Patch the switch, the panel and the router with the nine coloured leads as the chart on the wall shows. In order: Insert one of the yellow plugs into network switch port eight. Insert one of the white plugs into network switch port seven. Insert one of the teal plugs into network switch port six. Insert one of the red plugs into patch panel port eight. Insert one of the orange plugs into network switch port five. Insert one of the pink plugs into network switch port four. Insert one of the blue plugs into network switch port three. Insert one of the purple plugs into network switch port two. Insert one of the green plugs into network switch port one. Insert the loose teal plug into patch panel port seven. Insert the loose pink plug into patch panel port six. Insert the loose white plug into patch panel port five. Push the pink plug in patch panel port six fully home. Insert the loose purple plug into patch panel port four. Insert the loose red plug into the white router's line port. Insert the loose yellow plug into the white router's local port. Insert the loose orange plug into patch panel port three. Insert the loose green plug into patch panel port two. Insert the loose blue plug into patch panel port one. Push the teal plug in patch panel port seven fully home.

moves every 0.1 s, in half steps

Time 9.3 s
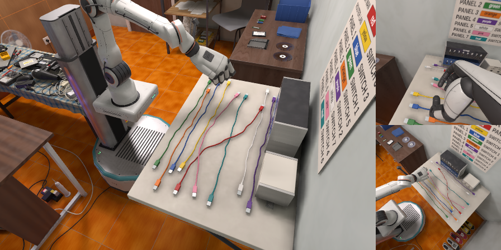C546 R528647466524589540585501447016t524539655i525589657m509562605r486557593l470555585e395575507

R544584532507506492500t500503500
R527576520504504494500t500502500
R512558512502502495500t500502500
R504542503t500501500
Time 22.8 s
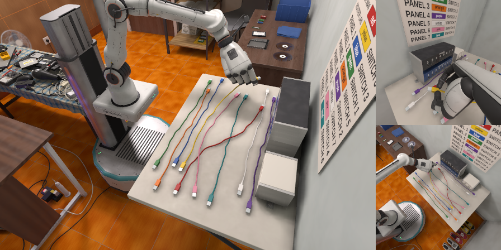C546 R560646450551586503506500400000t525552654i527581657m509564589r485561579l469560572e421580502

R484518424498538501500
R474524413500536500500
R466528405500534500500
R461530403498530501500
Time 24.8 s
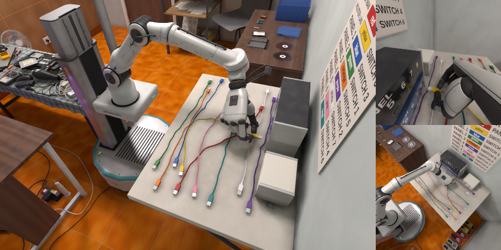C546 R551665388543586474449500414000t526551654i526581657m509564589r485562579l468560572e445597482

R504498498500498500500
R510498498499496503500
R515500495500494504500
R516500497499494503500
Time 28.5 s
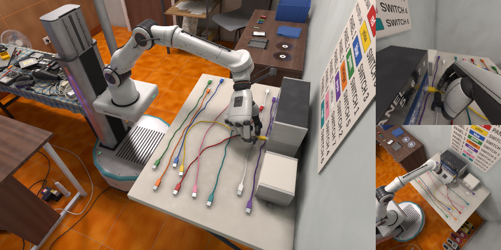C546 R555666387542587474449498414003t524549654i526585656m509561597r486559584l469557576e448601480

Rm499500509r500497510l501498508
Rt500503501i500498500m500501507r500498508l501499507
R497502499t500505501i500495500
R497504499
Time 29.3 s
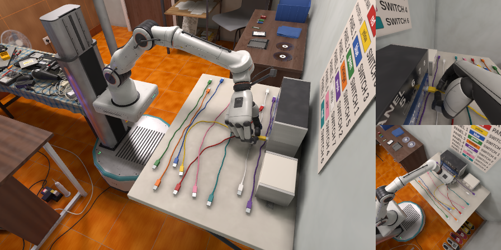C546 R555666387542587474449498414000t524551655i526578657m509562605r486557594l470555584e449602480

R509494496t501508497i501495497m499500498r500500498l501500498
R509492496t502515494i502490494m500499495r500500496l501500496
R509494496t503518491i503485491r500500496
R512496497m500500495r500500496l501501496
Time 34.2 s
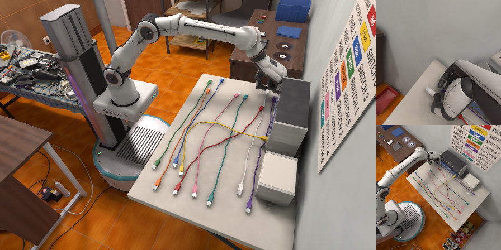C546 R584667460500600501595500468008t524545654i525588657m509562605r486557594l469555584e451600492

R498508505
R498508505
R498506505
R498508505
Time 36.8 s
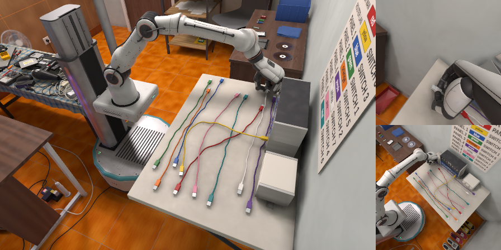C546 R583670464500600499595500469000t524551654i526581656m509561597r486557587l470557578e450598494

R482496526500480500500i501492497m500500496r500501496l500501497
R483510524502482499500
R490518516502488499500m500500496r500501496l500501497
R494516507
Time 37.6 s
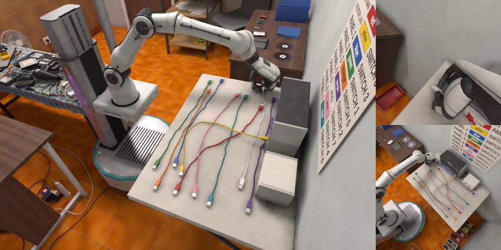C546 R580673469501600500598499482000t524551654i526581656m509563590r486559580l469559573e447595494

Rt501506498i501495498m500501500
Rt500501500i500499500m500499501r500499501l500499500
Rt500499500i500501500r501499501l500499501
Rt500498500i500502500
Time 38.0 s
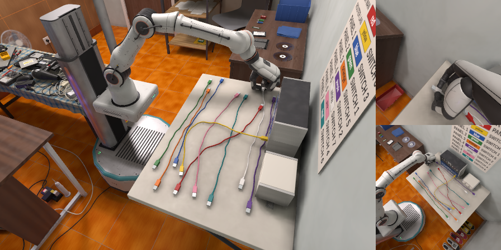C546 R580673469501600500598499482001t524550655i526582657m509563590r486559580l468559573e447595494

Ri500502500
Rt500498500i499503500
Rt500496500i499504500
Ri499504500
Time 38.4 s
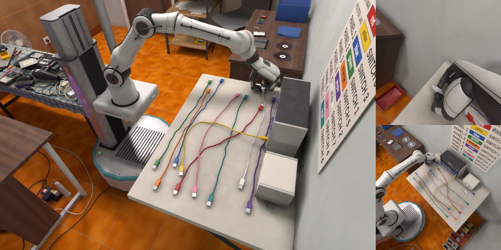C546 R580673469500600500598499482005t524547655i525585656m509563590r487559581l468559573e447595494

Rt500499500
Ri499502500
R497498499504500500500i500501500
R496498495514504498500
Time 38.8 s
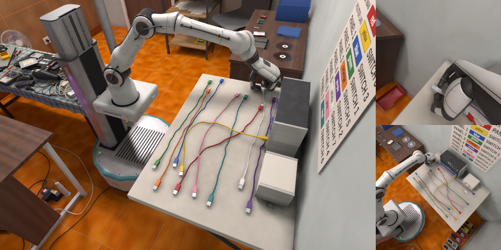C546 R580673469501600502598500482008t524546655i525588656m509563590r487559581l468559573e447595494

R495498489523508493500
R494496487527510492500i500499500
R494496487527510492500m500499506r500498503l501500502
R495498489527510492500t500499500m500499508r499498509l501498507
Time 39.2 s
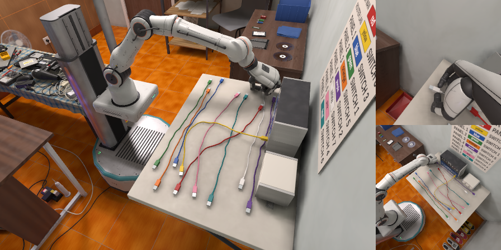C546 R580673468507597521597499474007t524546655i525587656m509562593r487558582l469559574e445595491

R497498488529510491500i500501500m500500509l501498505
R497498488529510491500m500500509r500499505l501496505
R495498489530510493500m500500507r500500503l501498504
R495498489528510493500m500500503r500500503
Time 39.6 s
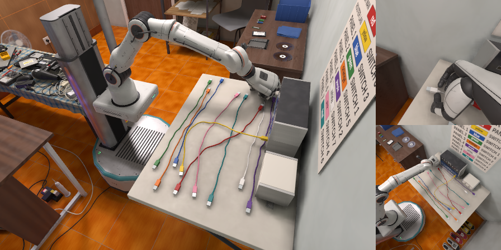C546 R580672466515590541594500467008t524545655i525588656m509561604r486557590l470555581e444595486

R496498491523508493500i500499500m500501502r500500503
R496500495514506496500r500500503l500500502
R497498499505502497500
hold
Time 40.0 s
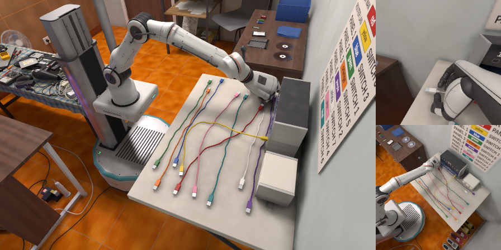C546 R580672466519586548593500464009t524545655i525588656m509562605r486557594l469555584e444596484

R497498499l501501501
R498500501499500498500t501500500
R500500504497498495500t501503499i500498499r500500499l501501500
R502502508496498491500t500503500i500498500r499500500
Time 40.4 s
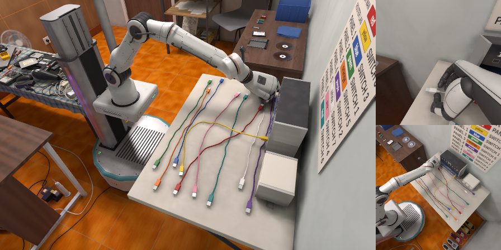C546 R580672466520586548593498464008t524546654i525587656m509562605r486557594l470556584e443595485

R502504508497500493500t500503499i500497499r500500499l500500499
R502506508497500495500t501505498i501495498m500500496r500500496l500500496
Rt501508497i502492497m500500495
Ri501493497r500500496l501501496
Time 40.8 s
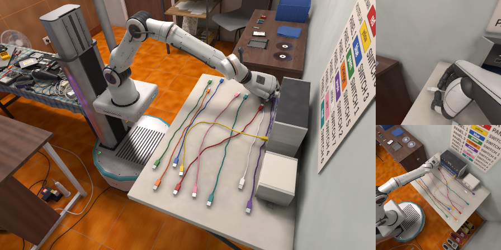C546 R581673467523586546593493465000t526552652i526582655m509562600r486557590l470556581e443594486

Rt499503500i500497499m500500496r500500496l501501496
Rt499502500i500498500m500500496r500500496
Rt499500501i500500501m500500496r500501496l500501497
R499500503t499499501i500501501m500500496r500501496l500501497
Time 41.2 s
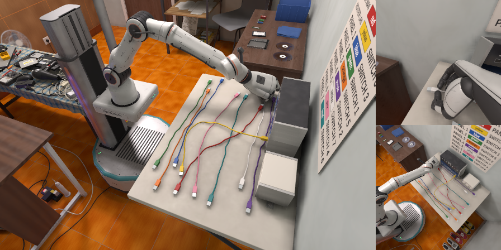C546 R581673467523586546593493465000t525552653i526583656m509562596r486557585l470557577e443594486

R497498504t499498501r499502498l500501498
R497498504m499500500r499502500l500500501
Rt500499501i500499500m500500503r500501503l500499503
Rm500500504r500500504l501499504
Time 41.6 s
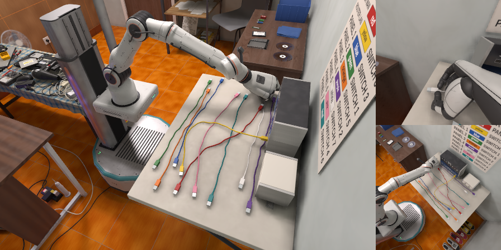C546 R581673468523586546593494465001t525551653i526584656m509562596r486559586l469557577e442594486

R498498501m500500505r500499504l501499503
Rm500500504r500499503l501499503
Rt500503500i501496499
Rt500505499i501495498m500500497r500501497l500501498
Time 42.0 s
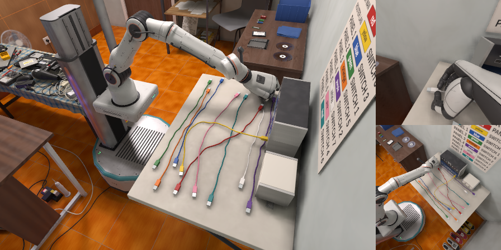C546 R581672468523586546593494465000t525551654i526583656m509562600r486557589l470556581e442594486

R498498501m500500496r500500496l501501497
R498494501t500505498i500495498m500500496r500501496l501501497
R498488501m500500496r500501496l501501497
R498482501m500500496r500501496l500501497
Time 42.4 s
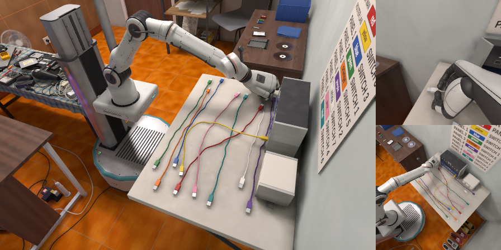C546 R581672468523586546593494465000t525552654i526582656m509562595r486559585l470558577e442594486

R499474498m500500496r499501496l500501497
R499470498m500501496r499501497l500501497
R497470499
R498472501t501505498m500502498r500502498l500501498
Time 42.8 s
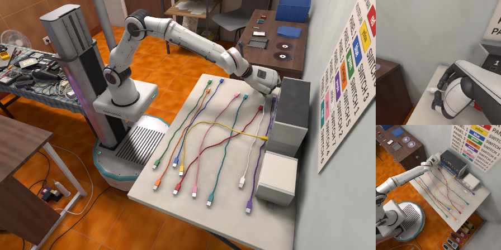C546 R581665468523586546593494465000t525552654i526582656m509563590r486559581l469559573e441593486

R498480501
hold
hold
R473488499500510500500
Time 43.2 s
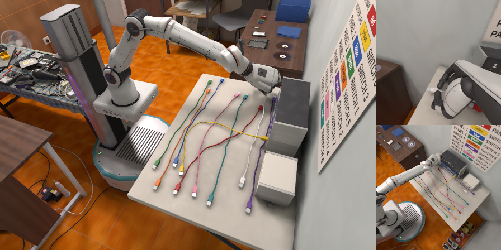C546 R580664468524586546593494464000t525552654i526582656m509564589r486561580l469560572e441593487

R447476501499520498500
R426464502499526498500t500507497i501494498
R416466500498532501500t500508496i501493497
R409464499497534504500t501510496i502491496
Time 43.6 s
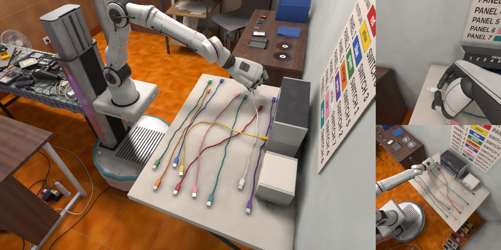C546 R564657467534585539583492444000t524552654i526582656m509564589r486561580l469560572e424582495

R408464497497534504500t501511495i502490495
R415468494497534504500t502512494i502489494
R422470495499532503500i502488494
R428470492500530504500t501513494
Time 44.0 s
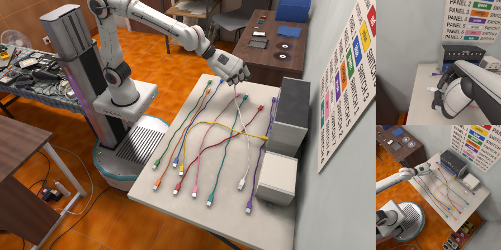C546 R547650466543585529566493425000t525553654i526582656m509564589r486561580l469560572e403576504

R427470490498530505500
R428472488498532505500
R427474486498534505500
R426474480498536505500
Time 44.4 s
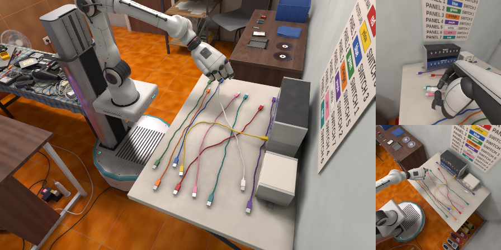C546 R531645462547586517545493411000t525553654i526582656m509564589r486561580l469560572e388575510

R431474475497538504500
R435476471499538503500
R440480467500538504500
R446482461500536504500
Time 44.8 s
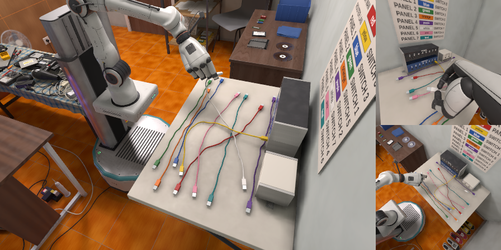C546 R518640455550587503518494402000t525553654i526582656m509564589r486561580l469560572e378576513

R456486454500536504500
R463492446500538504500
R471498439497540504500
R479502432497540504500
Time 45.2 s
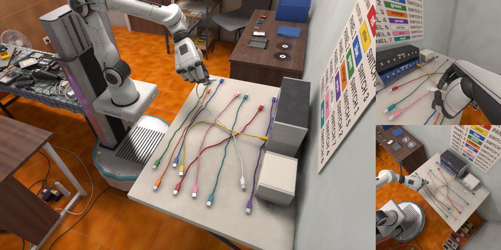C546 R510638442548587489490494401000t525553654i526582656m509564589r486561580l469560572e379576512

R490506427499538503500
R502512424500538504500
R513520421499538503500
R530530419499536503500
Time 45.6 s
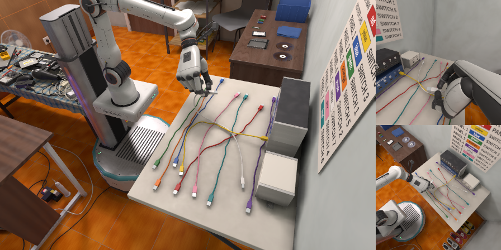C546 R510641428542588479466494406000t525553654i526582656m509564589r486561580l469560572e394575508

R549538421499532503500
R564544430498528501500
R573550439497522499500
R579550447497514499500
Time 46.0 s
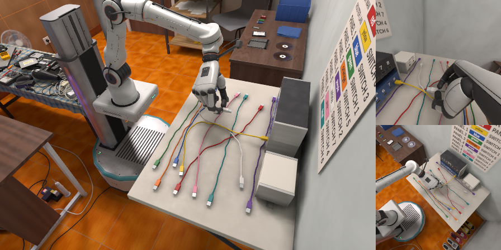C546 R523650412536589471447494415000t525553654i526582656m509564589r486561580l469560572e419580498

R583548452498510501500
R584544453497510499500
R583540456499508498500
R579532460499506498500
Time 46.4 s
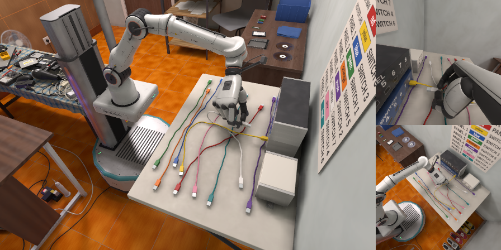C546 R542660401533589469441494420000t525553654i526582656m509564589r486561580l469560572e442593488

R568524466
R556516473496500497500
R542508480498500496500
R528502489
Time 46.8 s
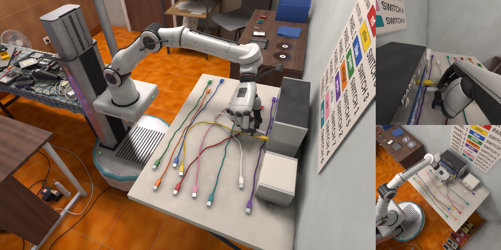C546 R555665395532589468439494421000t525553654i526582656m509564589r486561580l469560572e455606483

R511498495
hold
Rt501510495i502490495m500500499
Rt500506497i501493497r499501499
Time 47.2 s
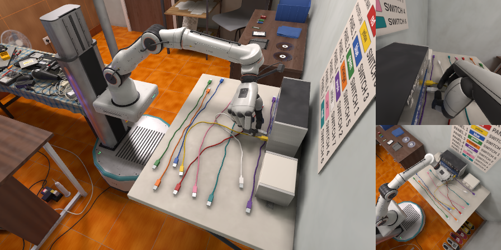C546 R556665395533589468439494421000t525553654i526582656m509564589r486561580l469560572e456608483

Rt500505498i501494498
hold
R500498500
R503498501501500502500
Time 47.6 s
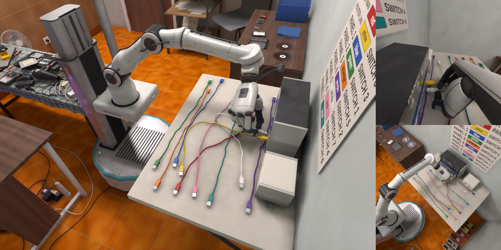C546 R557665395533589468439494421000t524552655i526581657m509564588r485561579l469560572e456608483

R503498501502498504500
R502498499
R502498499
hold
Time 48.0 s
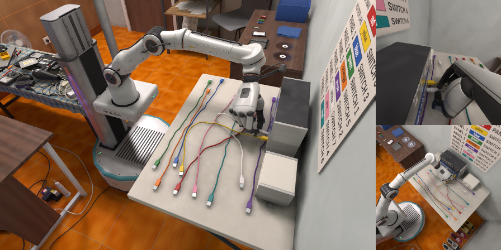C546 R558665395532590469440493420000t524552655i526581657m509564588r485561579l469560572e457609482

hold
R497498499
hold
R497498499499502498500
R496496502499504494500
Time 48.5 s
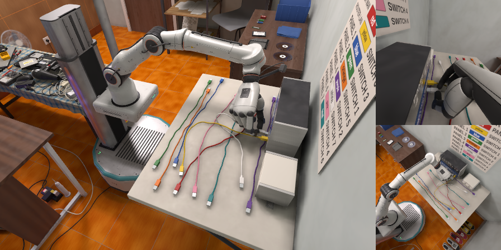C546 R557665394532589468440493421000t524552655i526581657m509564588r485561579l469560572e457609482

R495498503499504494500
R497496499500502496500
hold
R500498500
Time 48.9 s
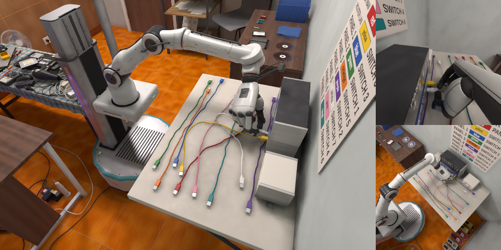C546 R557664394534588468438495422000t524552655i526581657m509564588r485561579l469560572e456608482

hold
hold
hold
hold
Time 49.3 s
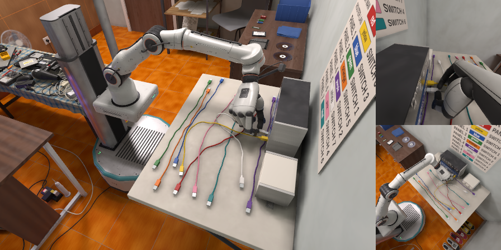C546 R558664394534588468438495422000t524552655i526581657m509564588r485561579l469560572e457609482

hold
R500498500501500502500
R502498499501502502500
R504498498
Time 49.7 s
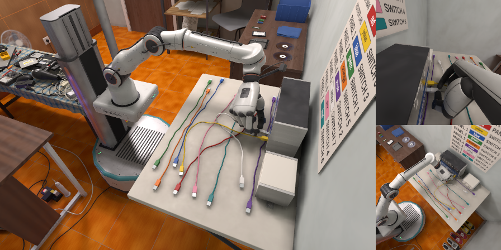C546 R558664394533589468438495422000t524552655i526581657m509564588r485561579l469560572e458610482

R503498496
R501496497
R502498499t501508497i501492497
R504500498t502509496i502491496
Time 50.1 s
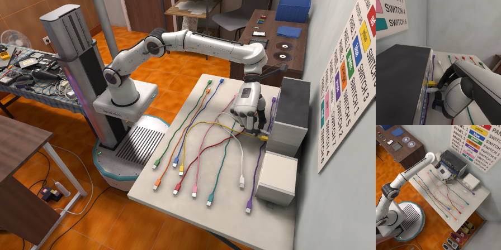C546 R559664394533589468437495422000t523552655i526582657m509564588r485561579l469560572e458611481

R505500497t502510495i502489494
R498498501t503512495i503488494
R498500501t503513494i502487493
hold
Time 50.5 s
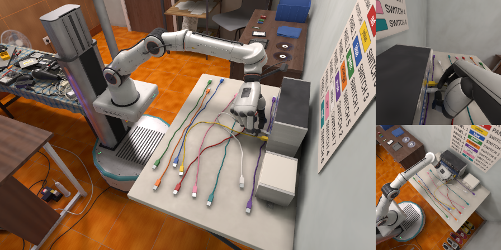C546 R559664394533589468437495422000t524553655i526582657m509564588r485561579l469560572e458611482

Ri502487493
hold
hold
R494502501i503486493
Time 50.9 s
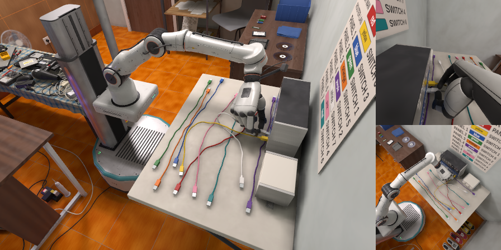C546 R559664394533589468437495422000t524553655i526582657m509564588r485561579l469560572e458611482

R488502503
R489500505503500501500t502512494i502488494
R495498503t501508496i501492496
Rt501507497i501493497
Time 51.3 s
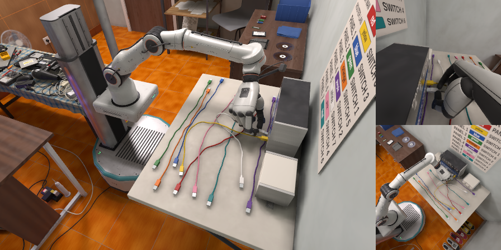C546 R557664395533589469438496422000t524553655i526581657m509564588r485561579l469560572e457610482

R502500499t501506497
hold
hold
hold
